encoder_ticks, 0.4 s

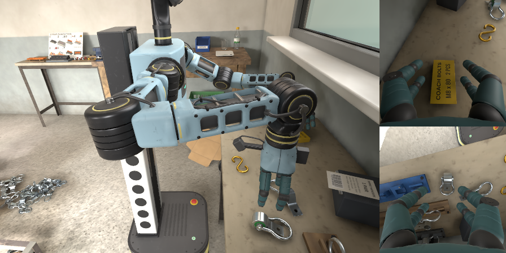R joints 81 104 -74 115 95 -95 -62, 336 -476 952, 0 0 -100, 28 96 0, 55, tips 18 -36 131, 19 36 131, -19 37 131, -19 -36 131. L joints 54 11 -42 57 79 -70 31, 609 -14 854, 11 -73 -67, -99 -15 0, 73, tips 19 45 131, 19 -45 131, -19 -45 131, -19 45 131. Torso joints 640. Base. Camera 175 -843 1327, -4 87 -49, 100 3 -4
2970,3234,1203,3360,3130,964,1342,55,18,-36,131,19,36,131,-19,37,131,-19,-36,131,2663,2174,1572,2695,2950,1250,2396,73,19,45,131,19,-45,131,-19,-45,131,-19,45,131,640,0,0,2048

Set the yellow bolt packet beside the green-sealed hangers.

2970,3234,1203,3360,3130,964,1341,56,18,-36,131,19,36,131,-19,36,131,-19,-36,131,2650,2161,1571,2662,2948,1270,2363,74,19,45,131,19,-45,131,-19,-45,131,-19,45,131,640,0,0,2048
